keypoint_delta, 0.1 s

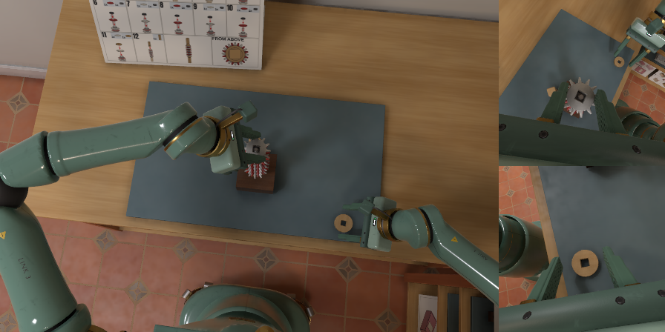R 208 1068 103, -55 83 12, 19 -2 98, 59. L -4 851 227, 56 82 9, 18 -1 -98, 39. Base. Camera 1125, -2 98 22, 100 2 0

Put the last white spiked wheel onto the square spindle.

R500500500 L500503500499499509502499489 B500500500
